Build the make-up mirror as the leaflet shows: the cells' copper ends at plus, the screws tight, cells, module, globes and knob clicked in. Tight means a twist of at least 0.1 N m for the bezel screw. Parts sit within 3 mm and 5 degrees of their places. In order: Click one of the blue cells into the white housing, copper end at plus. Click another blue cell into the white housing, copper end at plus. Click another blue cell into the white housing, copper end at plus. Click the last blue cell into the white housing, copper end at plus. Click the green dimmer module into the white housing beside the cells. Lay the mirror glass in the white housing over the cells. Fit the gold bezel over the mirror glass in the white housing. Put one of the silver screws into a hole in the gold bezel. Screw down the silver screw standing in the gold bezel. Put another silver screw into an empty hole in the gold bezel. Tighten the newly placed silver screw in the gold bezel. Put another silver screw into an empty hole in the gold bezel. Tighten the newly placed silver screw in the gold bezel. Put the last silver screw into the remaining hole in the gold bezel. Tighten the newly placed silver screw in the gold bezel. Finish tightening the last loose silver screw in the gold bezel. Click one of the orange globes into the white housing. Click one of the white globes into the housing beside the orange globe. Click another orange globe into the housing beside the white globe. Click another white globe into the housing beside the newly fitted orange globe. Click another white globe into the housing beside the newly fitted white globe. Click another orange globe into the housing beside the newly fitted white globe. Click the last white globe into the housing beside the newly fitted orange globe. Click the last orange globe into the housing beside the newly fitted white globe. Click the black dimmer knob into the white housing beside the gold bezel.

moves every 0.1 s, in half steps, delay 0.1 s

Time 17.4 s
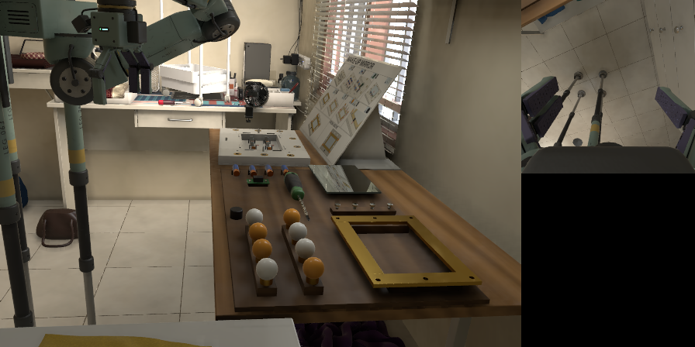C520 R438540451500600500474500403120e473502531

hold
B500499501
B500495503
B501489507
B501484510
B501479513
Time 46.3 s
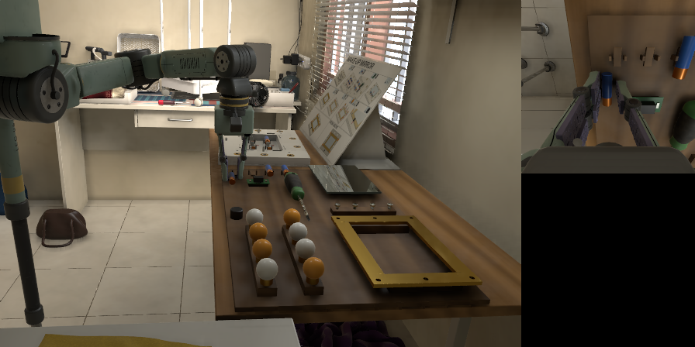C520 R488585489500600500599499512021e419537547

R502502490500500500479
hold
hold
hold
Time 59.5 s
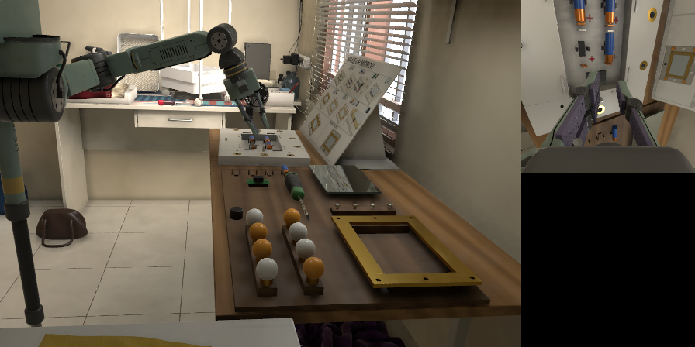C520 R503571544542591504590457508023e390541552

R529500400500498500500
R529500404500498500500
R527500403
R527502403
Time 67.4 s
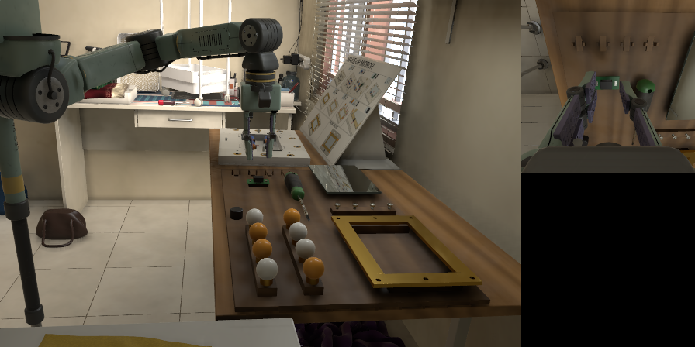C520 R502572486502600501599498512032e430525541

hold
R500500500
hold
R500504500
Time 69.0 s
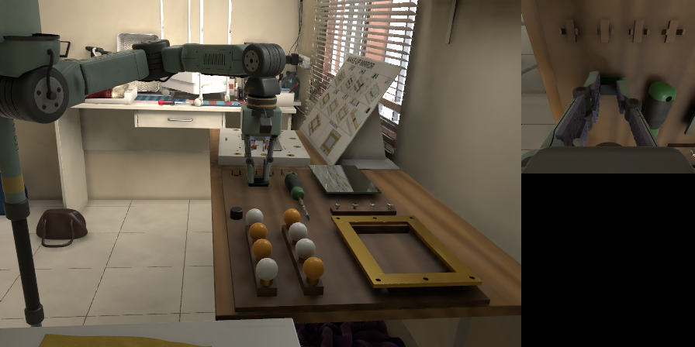C520 R502584484500600500599500512022e433530540

hold
hold
hold
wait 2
R500466500
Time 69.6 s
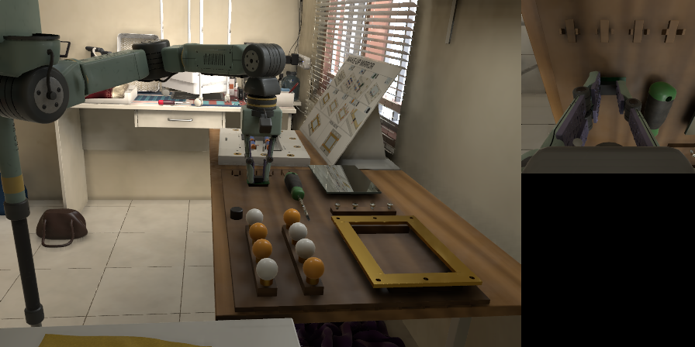C520 R502584484500600500599500512021e433530540

R500436508
R502436541
R504458576500502500500
R503480600
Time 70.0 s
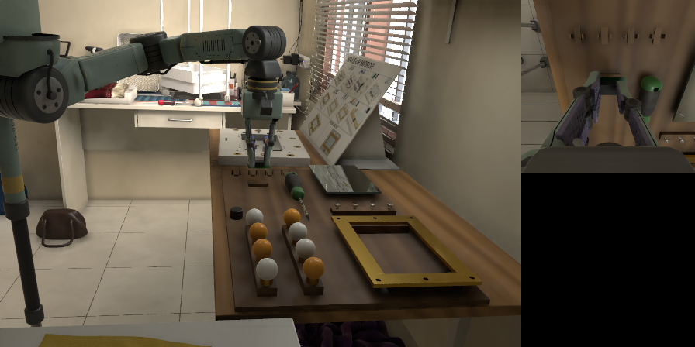C520 R503574487500600500599500512021e431525540

R504494607500502500500
R505500613
R505502613502504500500e461486511
R505502611e470480507
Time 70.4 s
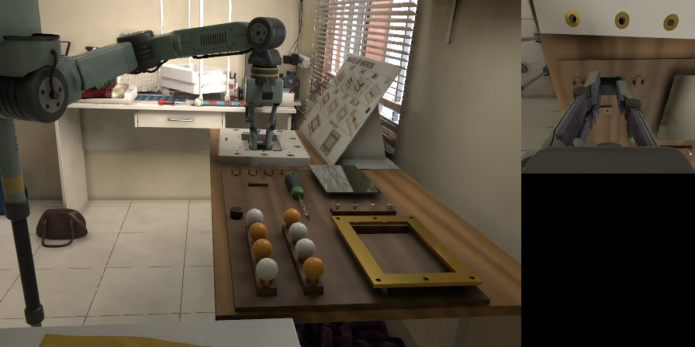C520 R504571510500600499599500510021e422526545

R504498609
R505500613500502498500
R505506603
R502524574502502500500
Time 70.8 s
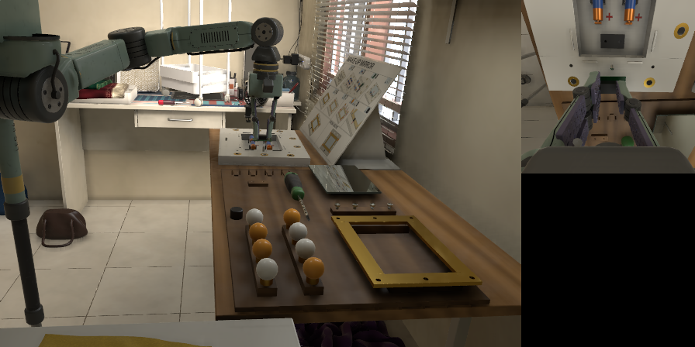C520 R504571534500600499600500508021e416524546

R501538537
R503530515
R501510504
hold
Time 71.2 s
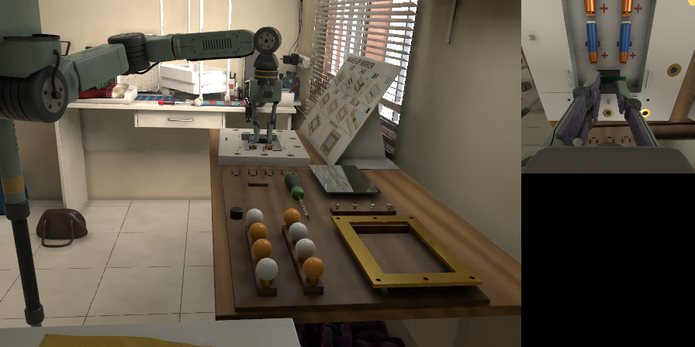C520 R505577545500600500600500507021e415528547

hold
R500522500
R500542502
R500540502
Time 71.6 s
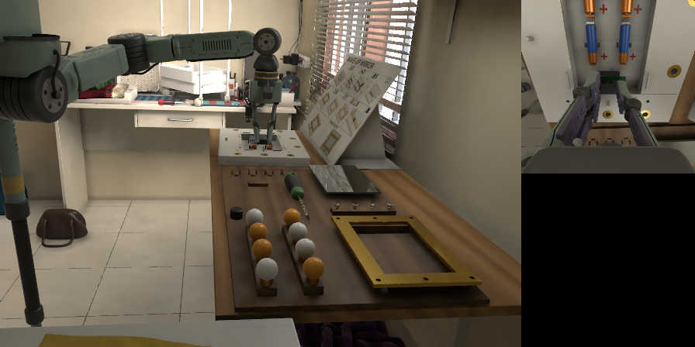C520 R505579545500600500600500507021e415528547

R500528500
R500524502
R500530502
hold
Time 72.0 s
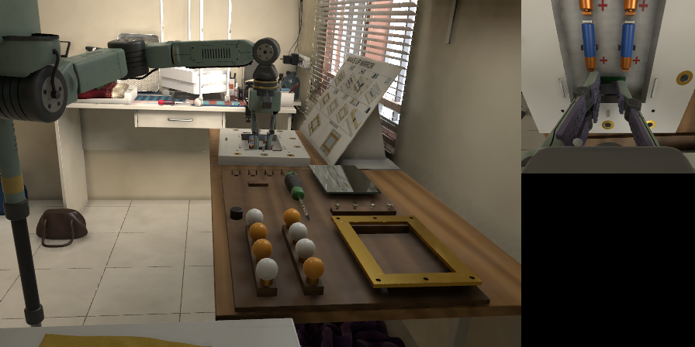C520 R505584545501600500600499507021e415531548

hold
R500514502
R500506502500500500510
R500506502500500500507
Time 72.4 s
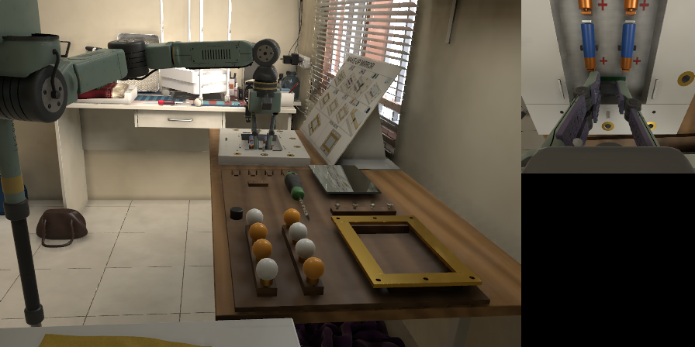C520 R505584545500600500600500507021e415531548

hold
hold
hold
hold
R498468502
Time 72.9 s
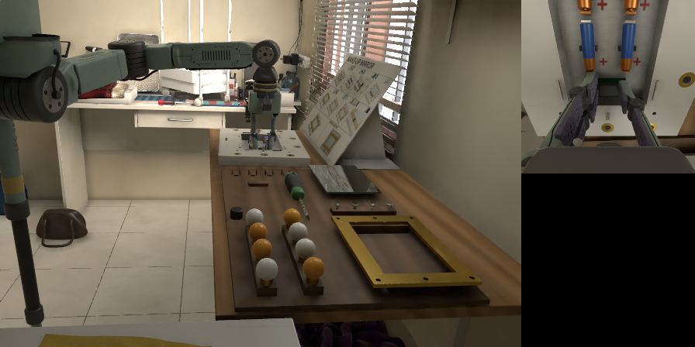C520 R505585545501600500600499507028e415531548

R501440496500500500540
R509430473500500500540
R517446442500500502540
R525470421502498502540
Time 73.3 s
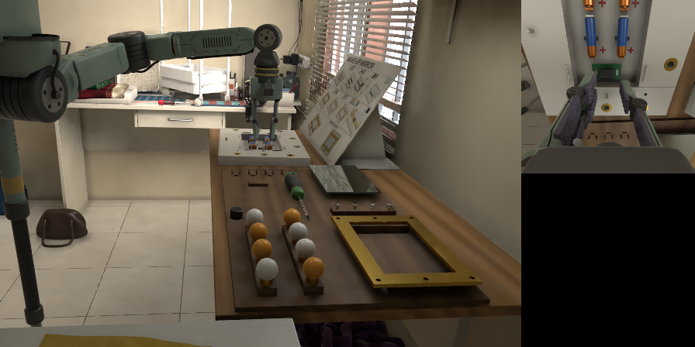C520 R506574541501600500600499507036e416526547

R530490406502498500540
R531500402500498500540
R531500402498498500540
R531500404498498500540
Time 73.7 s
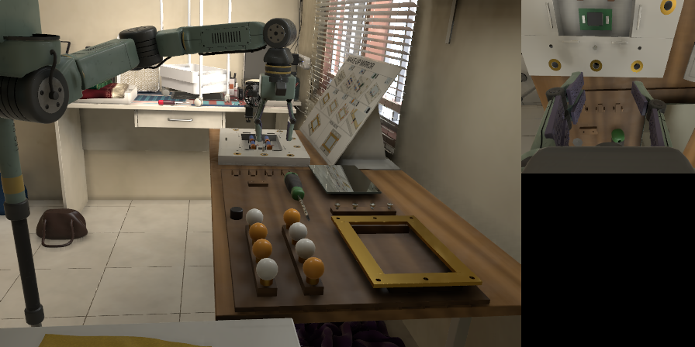C520 R512571521500600500600500509070e424523543

R529500402500500500540
R533500402500500500537
R538500406498498500500
R554500419
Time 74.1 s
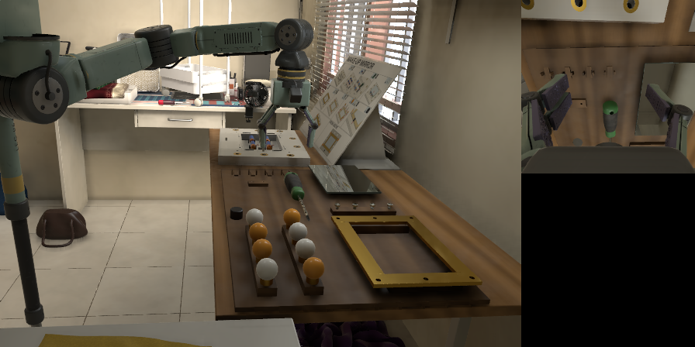C520 R520571500500600500600500510105e436522537

R571500436500498500500
R589502462
R598502486500498498500
R597512502
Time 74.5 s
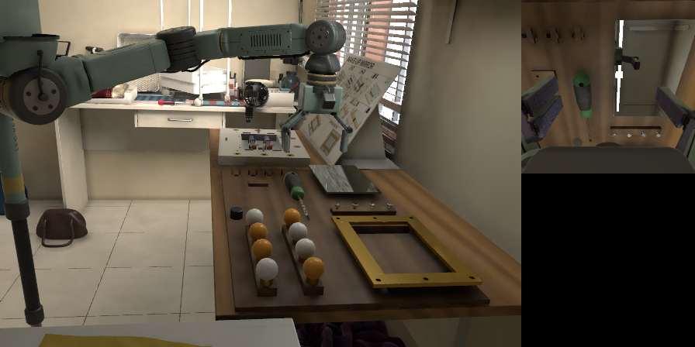C520 R536571488499600500599501511120e452522524

R588522507
R554538506
R522546504
R503532505
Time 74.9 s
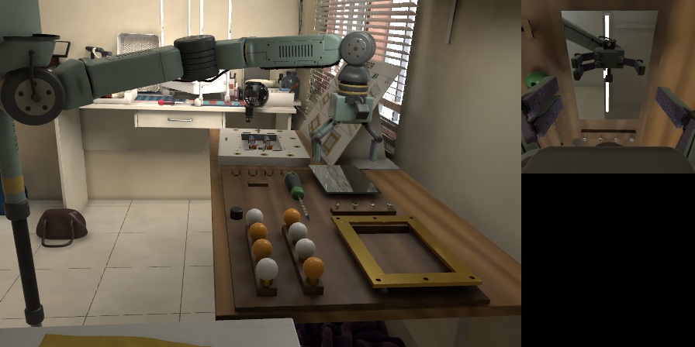C520 R551577489499600500599501512120e464525511

hold
R500502502
hold
hold
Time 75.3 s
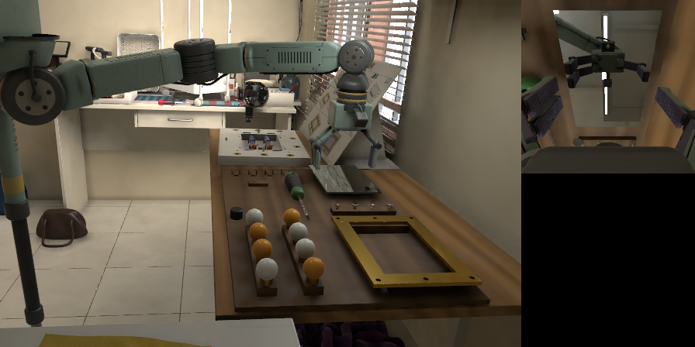C520 R551580489500600500599500512120e464527512

hold
R498506500500498490500
R496512499502498480500
R496518501503500476500
R498520500502500480500
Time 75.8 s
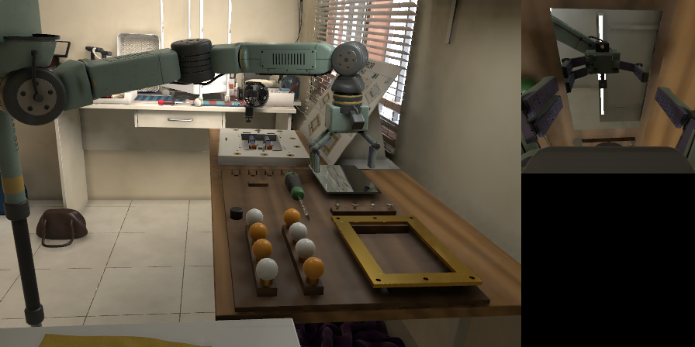C520 R551581489507600501599492513120e460527517

R498528500500500488500
R500530500
R506520501
R510508502
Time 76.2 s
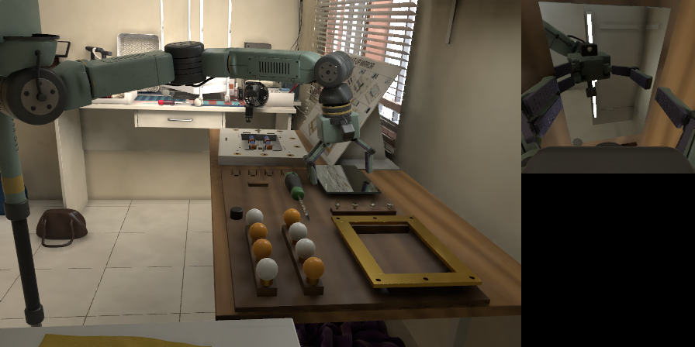C520 R550587489517598502598482512120e456530522

R506504501499500504500
R502504500500500508500
R502504498500500508500
R500504500498500508500
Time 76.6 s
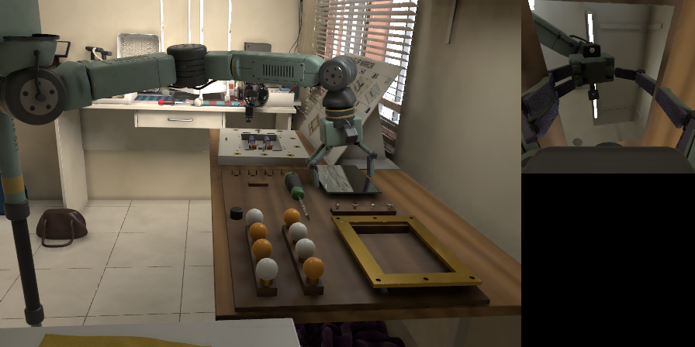C520 R552588489514599502598486512120e458531520

R500502500498500512500
R500500500500500512500
R500498500500500508500
hold
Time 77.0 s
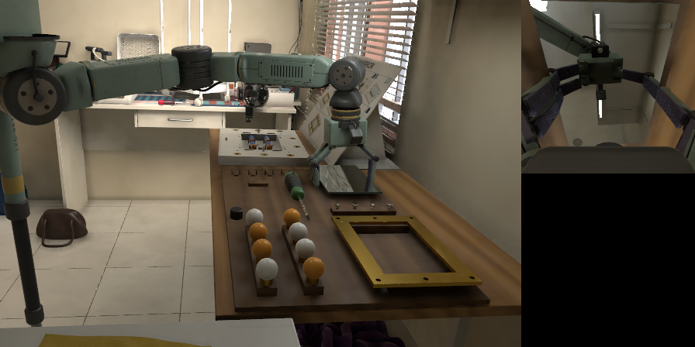C520 R552589489507600501599493512120e462531516

hold
R500500500500500500497
hold
hold
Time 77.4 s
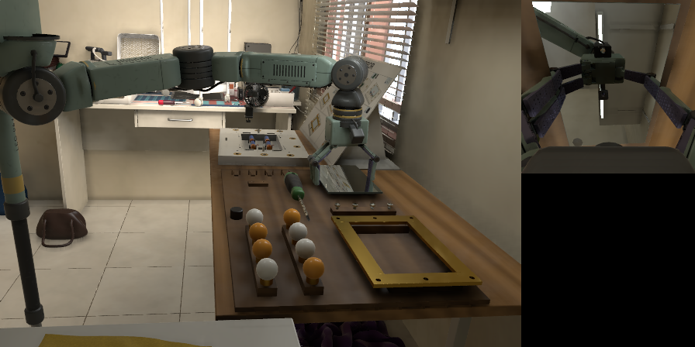C520 R552588489505600501599495512120e462531515

hold
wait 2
R500468500
R494438499
R472426497
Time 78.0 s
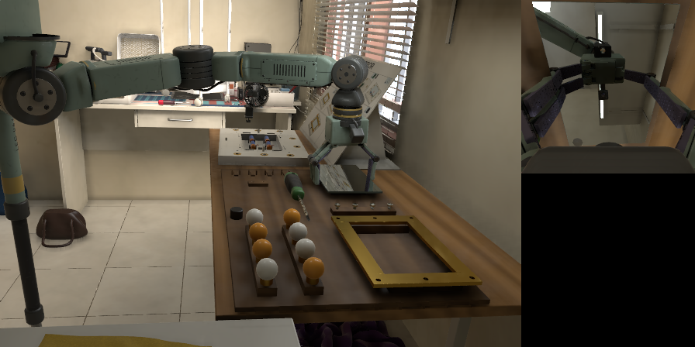C520 R552586489505600501599495512120e462530515

R445436498500502500500
R419462497
R402486500
R399498519499502504500
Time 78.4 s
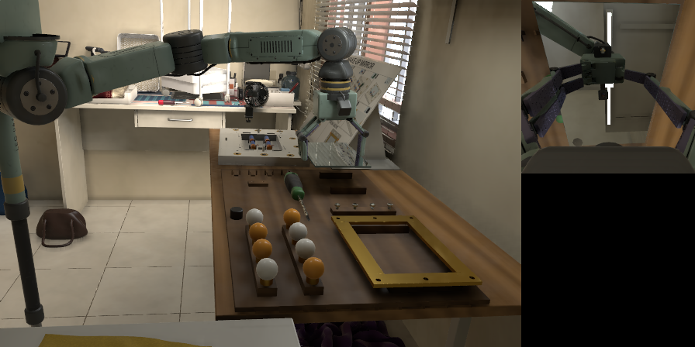C520 R541574488506600501599494511120e454523522

R408500543
R428500568e429508554
R449500588497502504500
R463500599499502506500
